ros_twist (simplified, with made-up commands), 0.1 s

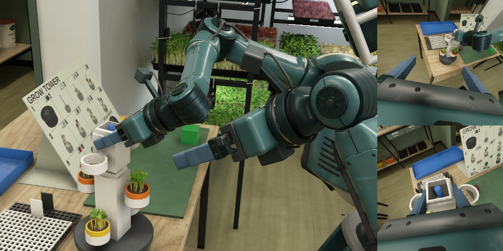R 560 -22 304, 75 -39 -54, -46 -89 0, 54. L 384 271 439, 63 -54 -56, -66 -75 0, 110. Base. Camera 447 863 737, -5 -91 -41, -100 3 4

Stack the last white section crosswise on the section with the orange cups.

right_twist: {linear: {x: 0.001, y: 0.000, z: -0.016}, angular: {x: 0.00, y: 0.00, z: 0.00}}
right_gripper: {position: 0.045}
left_twist: {linear: {x: 0.000, y: 0.000, z: 0.000}, angular: {x: 0.00, y: 0.00, z: 0.00}}
left_gripper: {position: 0.110}
cmd_vel: {linear: {x: 0.000, y: 0.000}, angular: {z: 0.00}}
